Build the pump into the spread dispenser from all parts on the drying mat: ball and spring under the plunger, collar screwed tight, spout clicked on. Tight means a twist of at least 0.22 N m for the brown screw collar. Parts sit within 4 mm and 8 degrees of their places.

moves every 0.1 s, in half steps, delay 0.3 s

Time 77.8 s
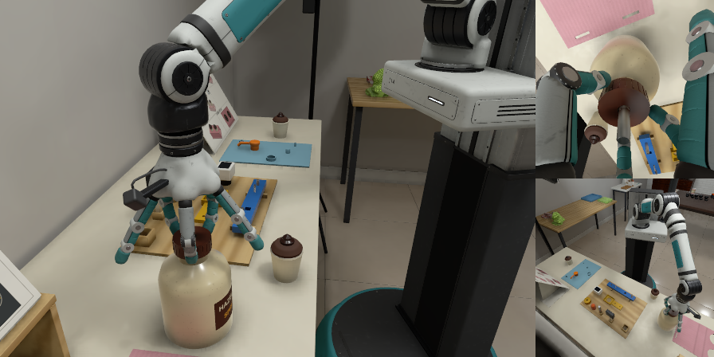C525 R471584381502600501475500597062t500461646i599468640m523532646r476531646l401468641e540468434

R501498503498392499500l495498495
R503498503500394500500i503499497r500501500
R504496502500394500500
R504498502500396500500
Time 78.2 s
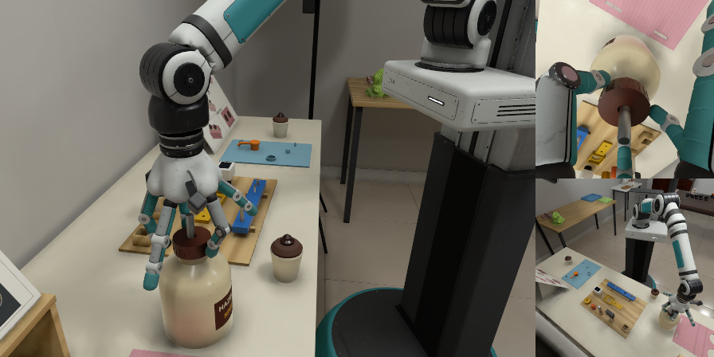C525 R471584380501600502412500548063t500460646i610464632m523532646r476531646l390465632e540468434

R501498503500396500500
R501498503500396500500
R501498503498396499500
R501498503498396499500
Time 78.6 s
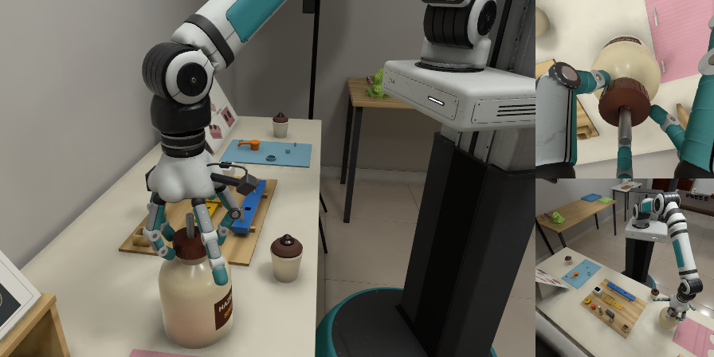C525 R471584380500600502404500472063t500460646i612463629m523532646r477532646l388463629e540468434

R501496503500396500500
R503496503500396500500
R503498503500396500500
R501498503500398500500
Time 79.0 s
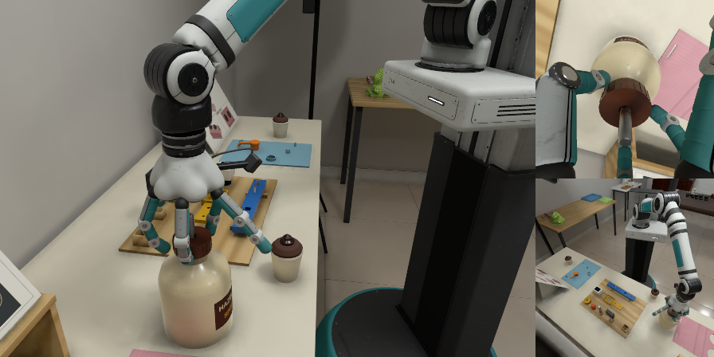C525 R471584380499600500451500413063t500460646i613463629m523532646r477532646l388463629e540467434

R502498501500398500500
R502498501500396500500
R501496503500396500500
R501496503500396500500
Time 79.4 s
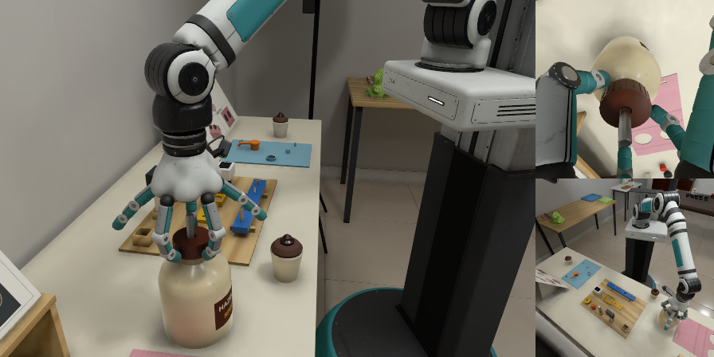C525 R471584381499600500525500403063t500460646i613463629m523532646r477532646l388463629e540467434

R501498503500396500500
R501498503500396500500
R501498503500396500500
R503498503500404500500t500502500m499498500r501498500
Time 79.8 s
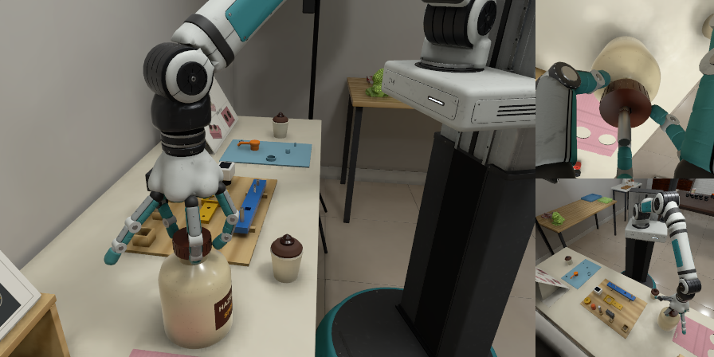C525 R471584380500600500585500448063t500460646i613463629m523532646r477532646l388463629e540467434

R503498503500426500500t500505500m498496500r503495500
R501498503500452500500t500504500r503496500
Rt500504500m497496500r503497500
Rt500504500m497496500r500501500
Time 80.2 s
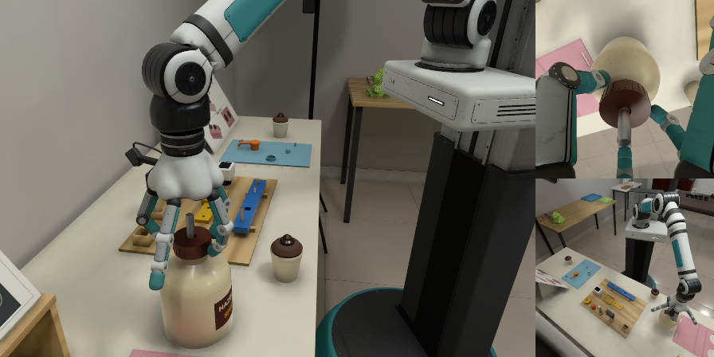C525 R471584380500600500598500520063t500461646i613463629m523532646r477532646l388463629e540467434

R501498503499500502500m501500500
Rt500506498i499501501m496494498r505495498l501500501
R504498502t500515493i495502504m491487494r511486494l503501503
Rt500524488i494502505m486480490r515480490l505502505
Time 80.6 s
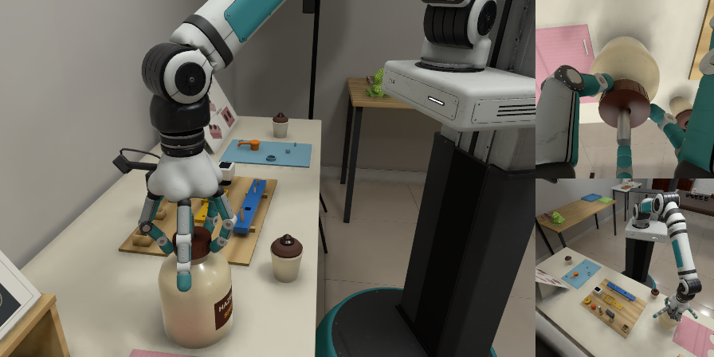C525 R471584380500600500591500541055t500465646i613463629m521529647r478529647l388463629e540468434

R501496503498510499500i494502505m486481490l506502505
R501496503498534499500t500524488i494502505m485481490r515481490l506502505
R501496503500562500500i494502505l506502505
R501496503500586500500i494502504l506502505
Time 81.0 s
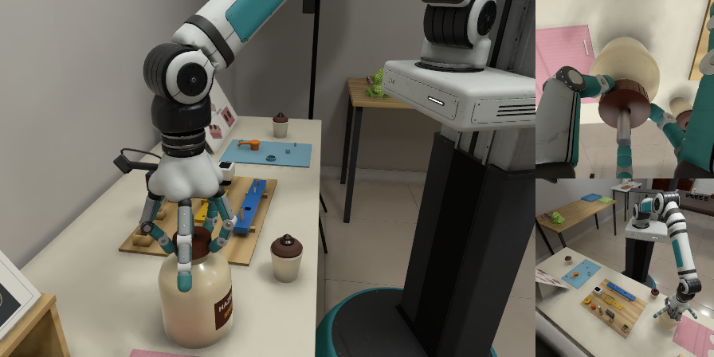C525 R471584380500600500591500541052t500467646i609465632m520527646r479528646l390464631e540467434

R501496503500600500500i494502504m485482490l506502504
R501496503500604500500i493502504l506502504
R502496501500604500500i493502504m484482489l506502504
R502496501500604500500i493502504l507502504
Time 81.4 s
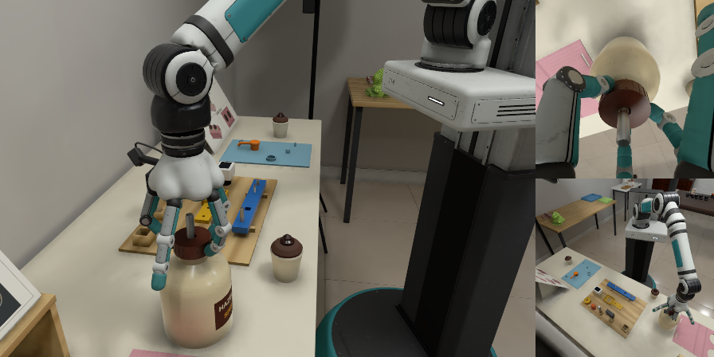C525 R471584380500600500600500509051t500467646i603467637m521527646r479528646l396466636e540467434

R501496503500606500500i494502503l505502503
R501496503500606500500i495502503
R499496502499604502500l503501501
R499496502499604502500
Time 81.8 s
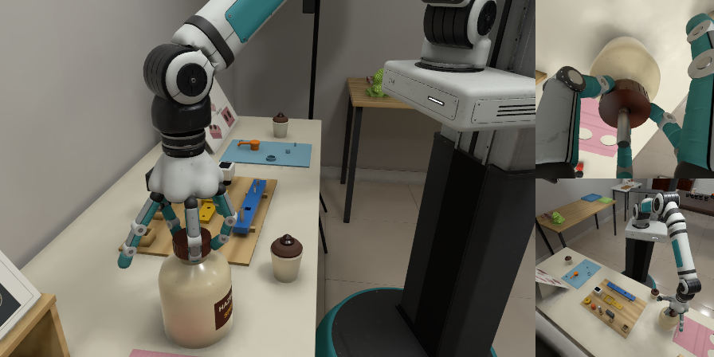C525 R471584381500600500572500431051t500467646i594469642m521527646r479528646l404469642e540467434

R499496502500606500500
R499498502500606500500m483483489r514481490l502501501
R499498502500604500500
R499496502500604500500
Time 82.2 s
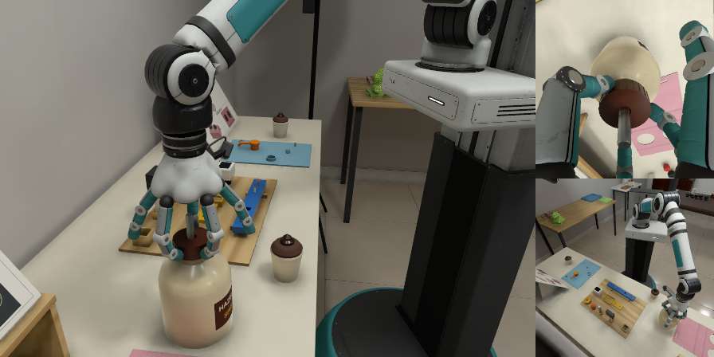C525 R471584380499600500503500400051t500467646i590471645m521527646r480528646l409470644e540467434

R499496502500604500500
R499498502499606502500
R500496504499606502500
R500496504500604500500
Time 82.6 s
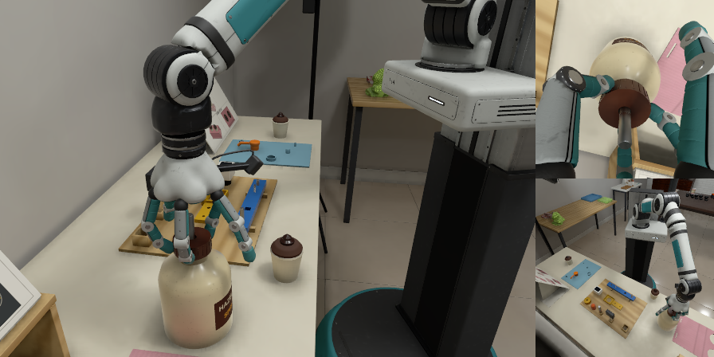C525 R472584380500600500432500427051t500467646i589471645m521527646r480527646l410471645e540468434

R498498504500604500500
R500496504500606500500
R500496504499606502500
R500498504500604500500
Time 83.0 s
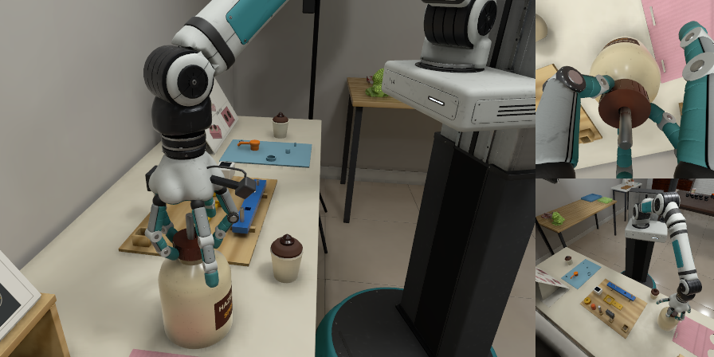C525 R472584380500600501400500496051t500467646i589471645m520527646r479527646l411471645e540468434

R500496504500604500500
R500496504500606500500
R500498504500606500500
R502498505500604500500
